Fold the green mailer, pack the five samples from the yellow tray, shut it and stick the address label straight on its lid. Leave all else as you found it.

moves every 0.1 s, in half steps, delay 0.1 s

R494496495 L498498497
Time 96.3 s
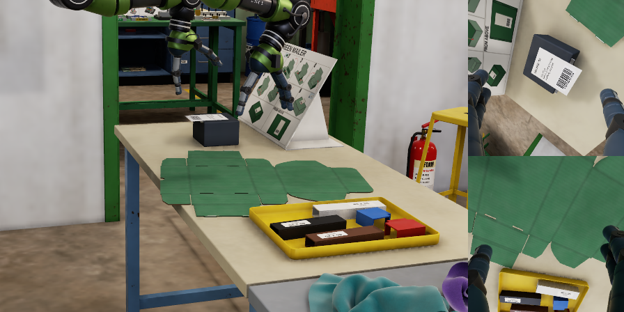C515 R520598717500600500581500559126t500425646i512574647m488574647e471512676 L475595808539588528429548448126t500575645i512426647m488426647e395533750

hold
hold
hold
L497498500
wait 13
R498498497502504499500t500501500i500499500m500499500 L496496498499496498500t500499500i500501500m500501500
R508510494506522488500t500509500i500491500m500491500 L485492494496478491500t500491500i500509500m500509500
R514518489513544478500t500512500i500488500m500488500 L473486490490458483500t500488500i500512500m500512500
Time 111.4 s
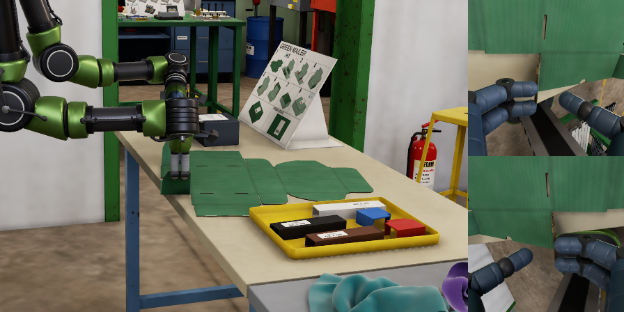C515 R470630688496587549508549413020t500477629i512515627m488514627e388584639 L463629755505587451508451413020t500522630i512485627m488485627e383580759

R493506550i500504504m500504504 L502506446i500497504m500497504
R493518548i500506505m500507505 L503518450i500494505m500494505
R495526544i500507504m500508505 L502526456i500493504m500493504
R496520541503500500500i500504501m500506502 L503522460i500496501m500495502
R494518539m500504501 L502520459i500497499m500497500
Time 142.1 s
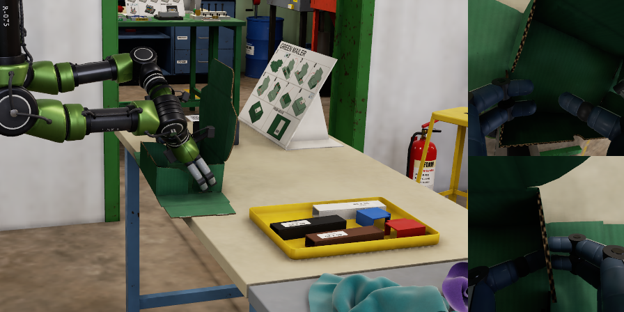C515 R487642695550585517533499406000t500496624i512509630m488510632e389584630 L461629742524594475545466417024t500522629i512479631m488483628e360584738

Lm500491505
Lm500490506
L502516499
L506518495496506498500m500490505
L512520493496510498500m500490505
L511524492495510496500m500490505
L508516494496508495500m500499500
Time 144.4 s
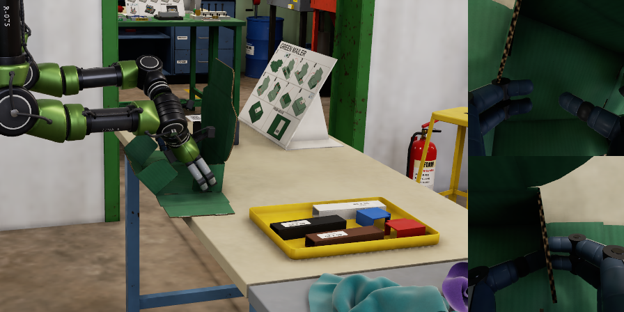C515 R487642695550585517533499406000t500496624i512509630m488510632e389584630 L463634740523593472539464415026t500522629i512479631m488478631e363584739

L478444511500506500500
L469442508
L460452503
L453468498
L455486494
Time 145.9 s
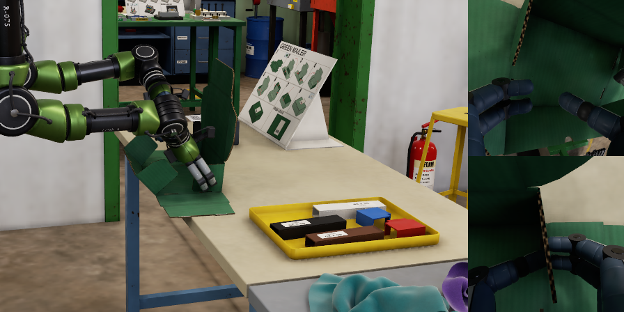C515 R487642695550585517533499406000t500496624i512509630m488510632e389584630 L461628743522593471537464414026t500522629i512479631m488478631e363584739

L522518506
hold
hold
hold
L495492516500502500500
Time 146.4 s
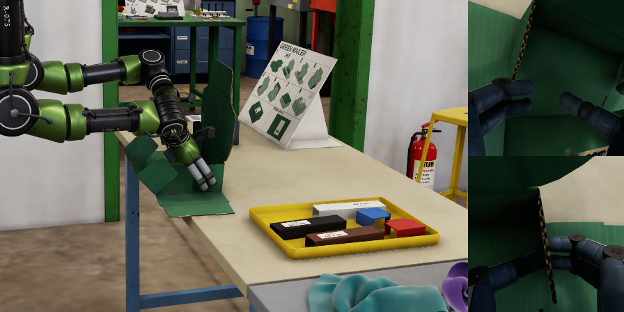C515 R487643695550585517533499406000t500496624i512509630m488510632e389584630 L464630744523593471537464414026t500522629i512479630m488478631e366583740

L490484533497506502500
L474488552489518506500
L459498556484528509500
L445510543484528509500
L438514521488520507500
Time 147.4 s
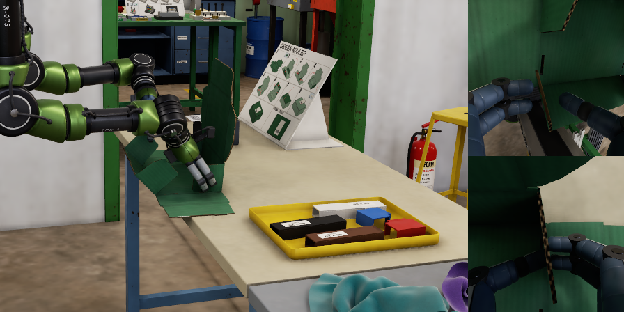C515 R487642695550585517533499406000t500496624i512509630m488510632e389584630 L445632751512590458523456413026t500522629i512479631m488478631e365583742

L506492465490500503500
L522488459489500506500
L522490453488500511500
L518496451489500516500
L510502450490500517500
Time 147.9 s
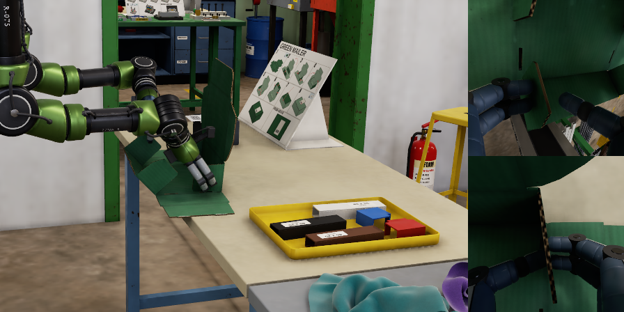C515 R487643695550585517533499406000t500496624i512509630m488510632e389584630 L447631741507587450526451417027t500522629i512479631m488478631e365584741

L503510450490498517500
L495516454489498516500
L490518460490498513500m500501500
L488518467490500507500
L485518474
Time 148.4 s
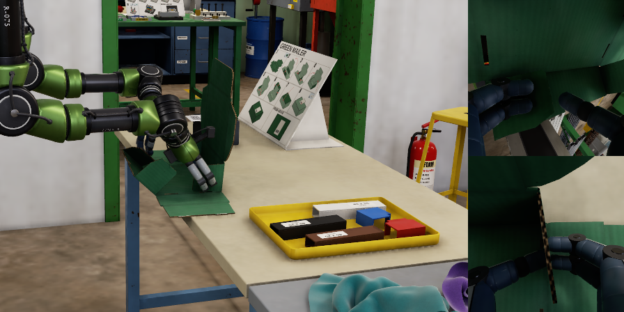C515 R487643695550585517533499406000t500496624i512509630m488510632e389584630 L447634732498583445532448421026t500522629i512479631m488479631e366583741

Rt500511494i500487495 L486516481
L486512485
L490508490
hold
L500498500
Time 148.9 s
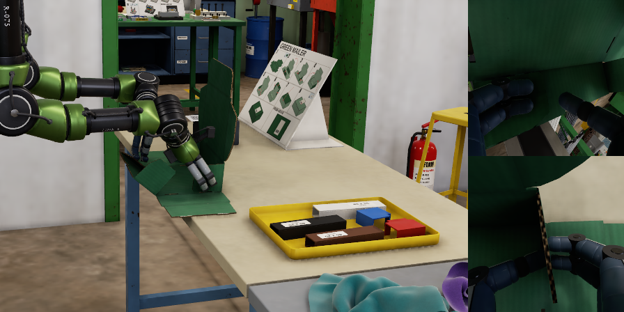C515 R487642695550585517533499406000t500496624i512509631m488510632e389584630 L444637729497582443532447422026t500522629i512479631m488479631e363584739

L508490511
L514482522503500500500
L517476532506500495500m500499500
L514476539507500490500
L508478544511500484500
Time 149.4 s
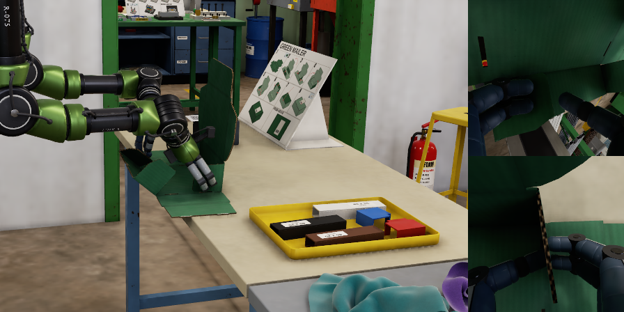C515 R487642695550585517533499406000t500496624i512509631m488510632e389584630 L447634733498583445531448420026t500522629i512479631m488479630e365584740

L503484548511500482500
L496490548513500480500
L492492546514500482500
L494480535515496486500
L497464522516492491500
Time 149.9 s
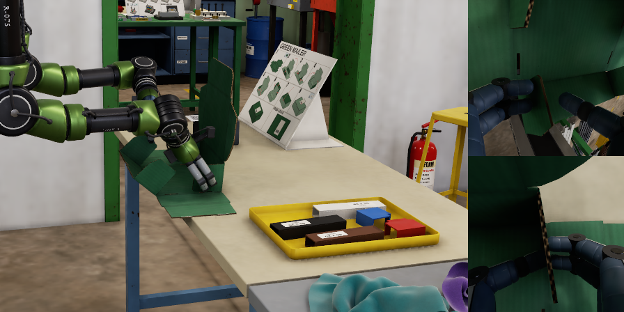C515 R487642695550585517533499406000t500496624i512509631m488510632e389584630 L447631743510588453525452416026t500522629i512479631m488479630e364584740

L504450509517486492500
L509448496516484495500
L518460477516480495500
L522478463516478495500
L516492468512484496500
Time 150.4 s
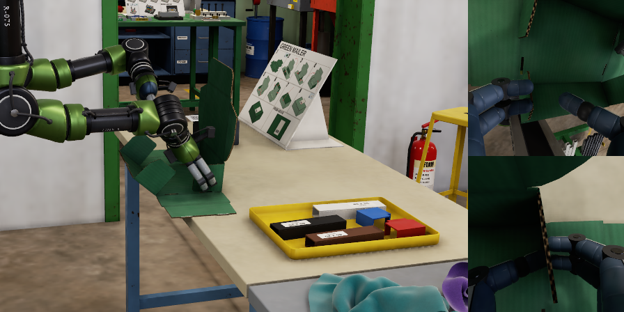C515 R487642695550585517533499406000t500496624i512509631m488510632e389584630 L450621743520592467534462414026t500522629i512479631m488479630e357584736

L508496481
hold
hold
hold
L482500493500498497500
L466502485502496499500
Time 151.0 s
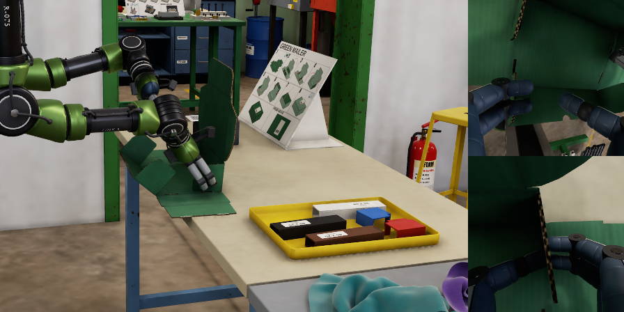C515 R487642695550585517533499406000t500496624i512509631m488510632e389584630 L451621741522593471537464414026t500522629i512479631m488479630e355584735

L460504483500494500500
L466506485
Ri500487493 L485512494
L504514499500498500500
L521514504
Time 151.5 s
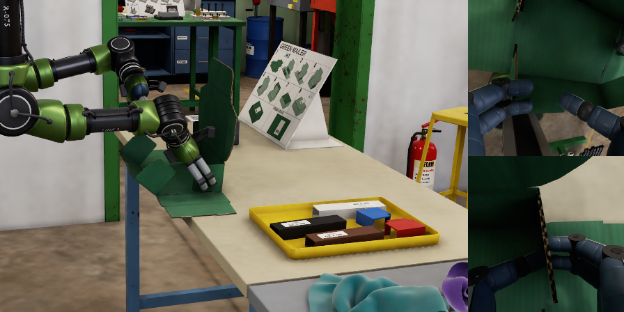C515 R487642695550585517533499406000t500496624i512509631m488510632e389584630 L445622738523593471539464415026t500522629i512479631m488479630e348584732

L529510508
L532508509
L533510510
L534512509m500498502
L534514509
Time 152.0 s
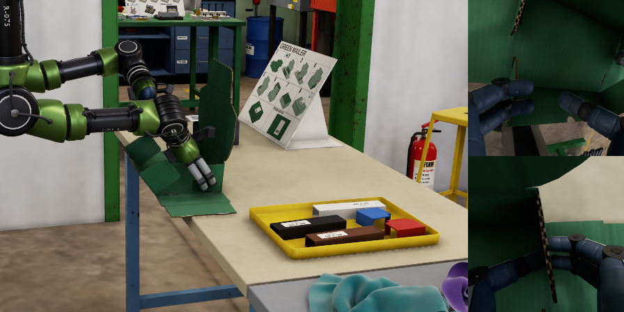C515 R487642695550585517533499406000t500496624i512509631m488510632e389584630 L451624739523593472540465415025t500522629i512479631m488481629e353584734

L533518510
L532520509m500497503
L529522508m500496503
L526522508m500495503
L522522506
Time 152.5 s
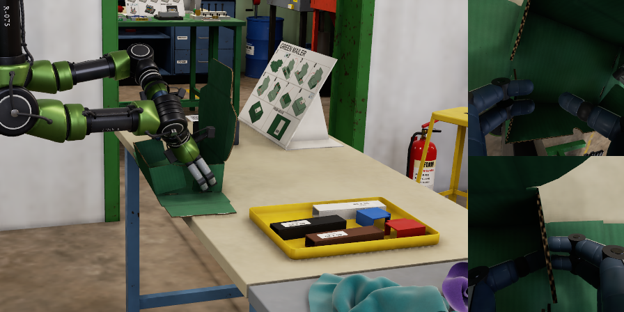C515 R487643695550585517533499406000t500496624i512509631m488510632e389584630 L459627742523593472540465415025t500522629i512479631m488481630e361584738

L519522506
Lm500495502
Lm500495502
hold
hold
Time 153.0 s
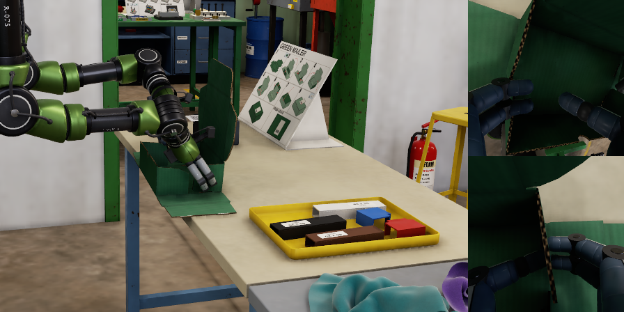C515 R487643695550585517533499406000t500496624i512509631m488510632e389584630 L462630743523593472540465415026t500522629i512479631m488479631e363584739

L499510498
L499512498
L499512496
L500512490
L500512487m500495503
L501514484
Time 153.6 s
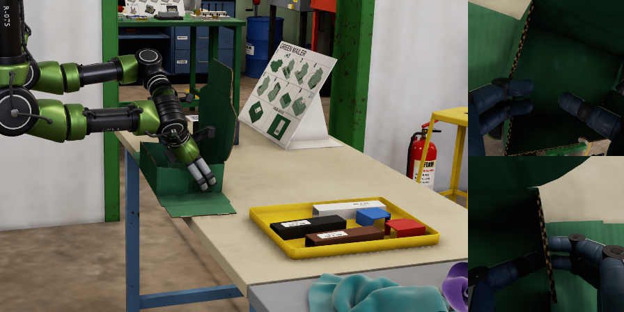C515 R487643695550585517533499406000t500496624i512509631m488510632e389584630 L463630743523593473540465415026t500522629i512479631m488479630e364584739

L499512488
hold
hold
Lm500494504
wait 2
L492512493496498501500
L487514490496494501500
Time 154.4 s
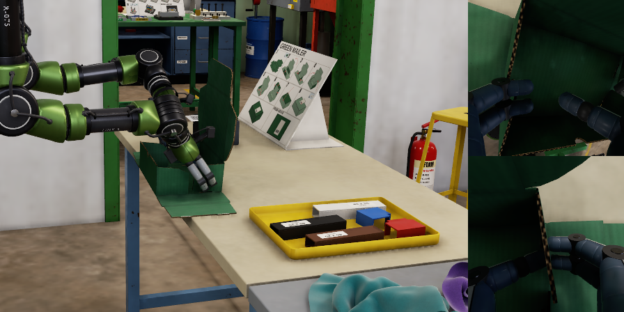C515 R487643695550585517533499406000t500496624i512509631m488510632e389584630 L463630741523594473540466415026t500522629i512479631m488480630e364584739

L483514488495492504500
L483516488495492504500m500493505
L487520490494496505500m500492505
L491522492494498505500m500491505
Lm500488505
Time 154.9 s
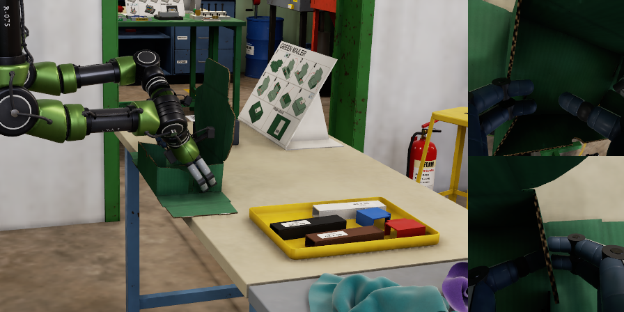C515 R487643695550585517534499406000t500496624i512508631m488510632e389584630 L462631739521594472544465417024t500522629i512479630m488484630e362584738

R499508498
Lm500485506
Lm500484507
Lm500483507
L492518499m500482507
L491520502m500481507
L491520504i500498501m500480507
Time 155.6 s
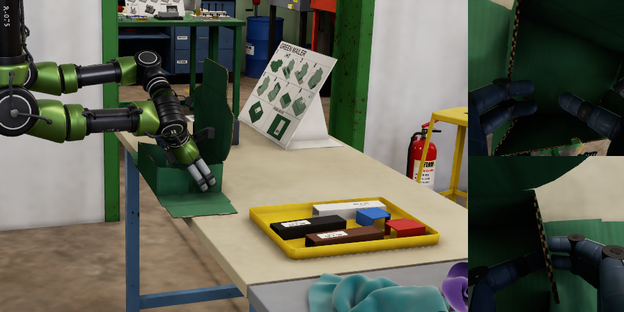C515 R487643695550585517534499406000t500496624i512508631m488510632e389584630 L462631739520594472545466417023t500522629i512480630m488484629e362584738

L491520504m500479507
L491520504i500498502m500478507
L490520503m500478507
L488522501i500497502m500478507
Li500497502
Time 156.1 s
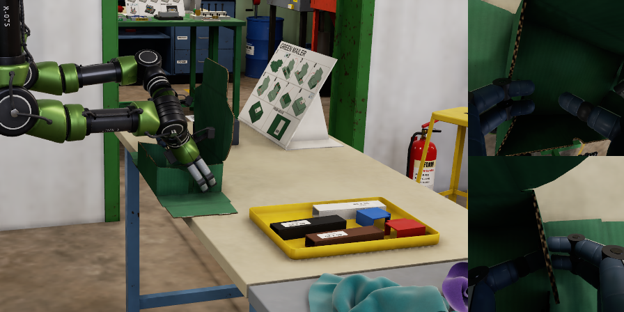C515 R487643695550585517534499406000t500496624i512508631m488510632e389584630 L462631741520594472545466417025t500522629i512480630m488481629e363584739

Lm500479507
Lm500479507
Li500498502m500478507
Li500498502
Lm500478508
hold
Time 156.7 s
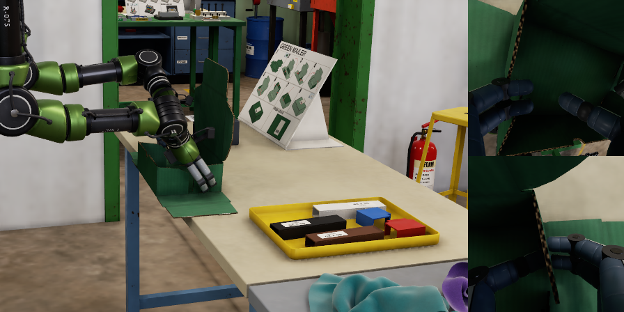C515 R487643695550585517534499406000t500496624i512508631m488510632e389584630 L462631741520594472544466417026t500522629i512478631m488480630e363584739

R500500500500500500500
hold
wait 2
R498500501500500500500
Li500499500
hold
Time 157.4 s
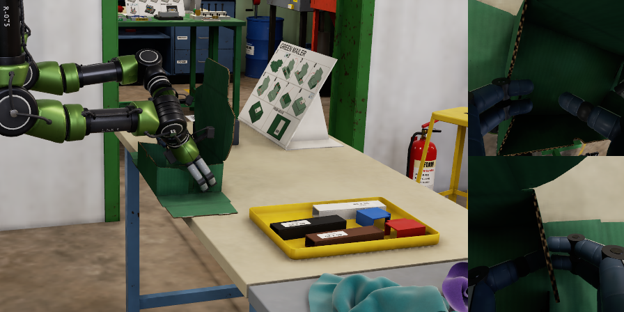C515 R487643695550585517534499406000t500496625i512508631m488510632e389584630 L462631741520594473544466417026t500522629i512479631m488479631e363584739

Lm500479508
R498500501500500500500 Li500498501
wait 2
Lm500480508
Rt500508496i500490495m500486491
Rt500503498i500496498m500494496
Rt500499500i500501500m500501500
Rt500498500i500502500m500502500
Rt500497500i500503500m500503500
Rt500496500i500504499m500503499
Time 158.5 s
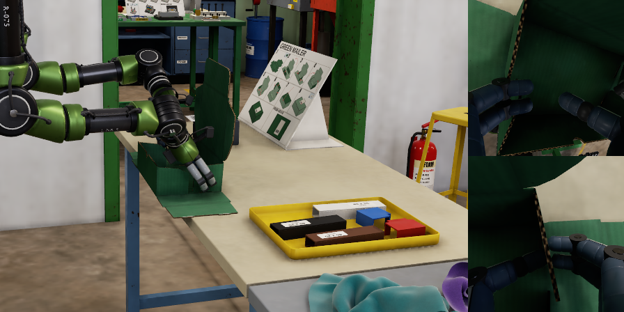C515 R487643695551585517534498406001t500494625i512510631m488512633e389584630 L462631741520594472544466417026t500522629i512479631m488479631e363584739

Rt500486502i500511499m500510498 Lm500480507
R500498500t500479504i500518500m500516499
Rt500473512i500523508m500522507
Rt500473518i500526516m500525515 Lm500481508
Rt500474514i500527513m500526513
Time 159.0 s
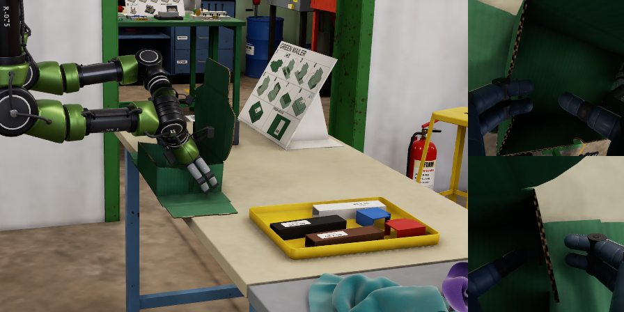C515 R487643695551585517534499406048t500468634i512532636m488532636e389584630 L462631741520594472544466417026t500522629i512479631m488479631e363584739

Rt500473508i500522507m500522507
Rt500473502i500523502m500533502
Rt500480501i500517501m500534499
Rt500489500i500511500m500530496 Lm500480507
Rt500495500i500507500m500519494
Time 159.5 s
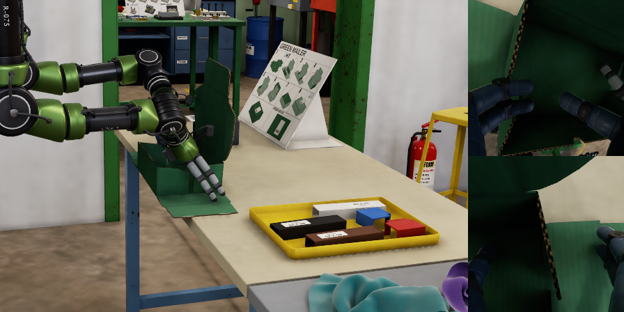C515 R487642695551585516534498406126t500427646i512570647m488578645e389584630 L462631741520594472544466417026t500522629i512479631m488480631e363584739

hold
Ri500502500m500496502
R497496502m500490505
R493480500501502504500m500490504
R487460500502502506500m500493503
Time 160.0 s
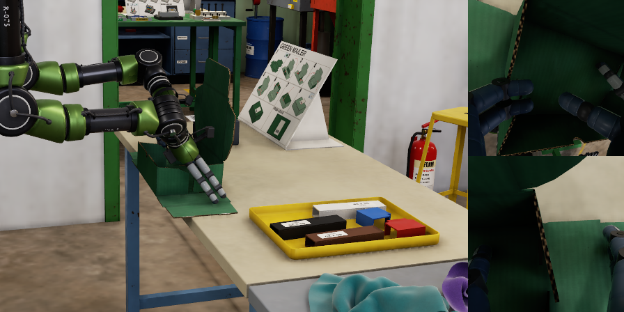C515 R487642695550585517534499406126t500425646i512574647m488579645e389584630 L462631741520594472544466417026t500522629i512479631m488479631e363584739

R483444490503502510500m500496501 Lm500480507
R479438476505502514500 Li500499501
R476442455508504524500
R473448438511506532500
R472452426510508537500m500501500
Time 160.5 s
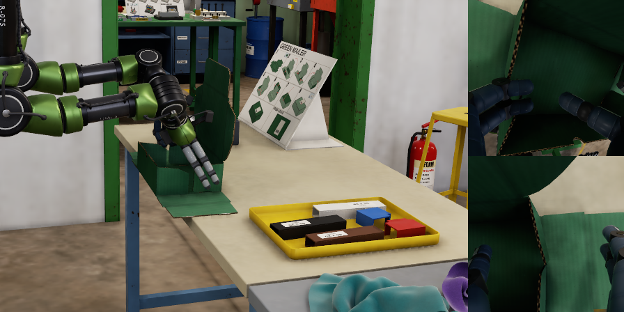C515 R482631690541589519531506405126t500425646i512574647m488573647e386584629 L462631741520594472544466417026t500522629i512479631m488479631e363584739

R473456420512508539500 Li500499500
R479468411508508534500
R484482402503510528500
R490498390498512521500
R493508383495512516500 Li500499501m500479506
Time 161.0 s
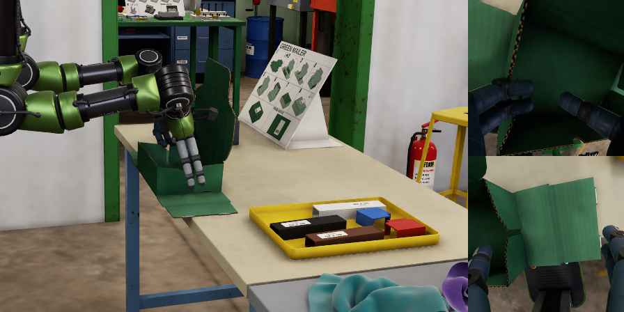C515 R477624668518596523521520404126t500425646i512574647m488574647e385584631 L462631741520594472544466417026t500522629i512479630m488480631e363584739

R496516381494512515500
R499524381491512512500
R502538386492510509500
R503550390493508508500
R503560398493508508500
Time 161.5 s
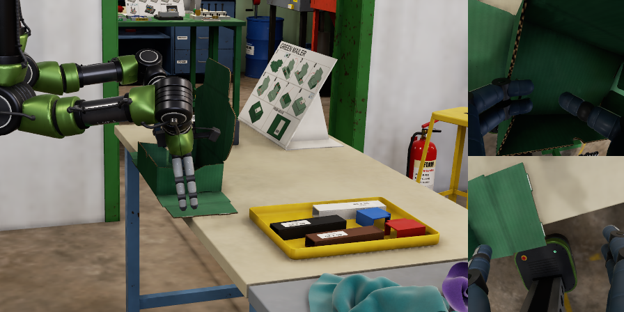C515 R477630643512598519511517402126t500425646i512574647m488574647e388584632 L462631741520594472544466417026t500522629i512479630m488479631e363584739

R505566404492508506500 Lm500480507
R503572428
R501578454494504502500
R497584482
R496584498 Lm500481507
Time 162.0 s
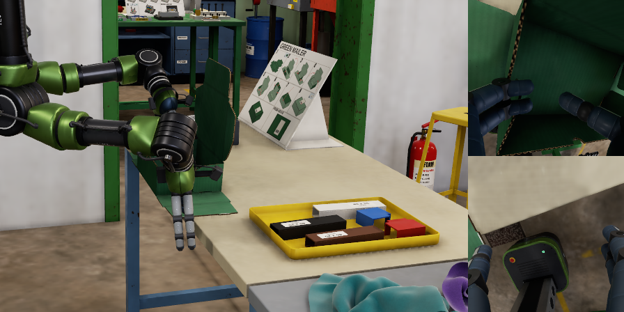C515 R478646628509598515507514401126t500425646i512574647m488574647e393584631 L462631741520594472545466417026t500522629i512479630m488479631e363584739

R496560505
hold
hold
R498500501
Li500498502
hold
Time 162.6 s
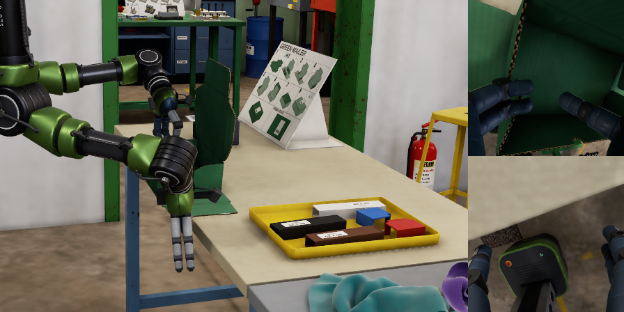C515 R478654628509599514507514401126t500425646i512574647m488574647e394584631 L462631741520594472545466417026t500522629i512479631m488479631e363584739

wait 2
R498498504
hold
Lm500482507
hold
Li500498501
hold
R498502507
R493508518
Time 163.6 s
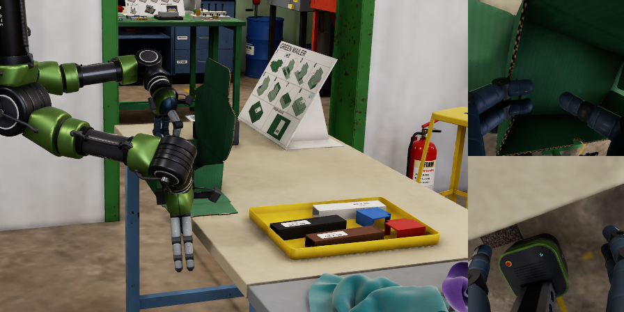C515 R477654629510599514507514401126t500425646i512574647m488574647e393584631 L462631741520594473545466417026t500522629i512479631m488479631e363584739

R489506526
R489490526
R493470520
R495452516
R495442516
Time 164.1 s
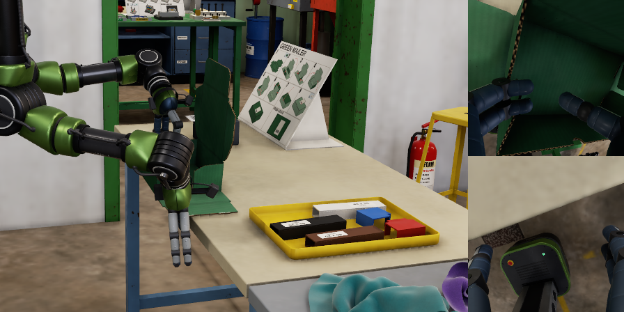C515 R476652633510599514507513401126t500427647i512574647m488574647e391584632 L462631741520594473545466417026t500522629i512479631m488479631e363584739

R494434519
R494428525500498500500t500496498 Lm500482508
R494422532500494500500
R494422542503490500500t500495497 Li500499500
R494424552506486501500t500495497 Lm500482508
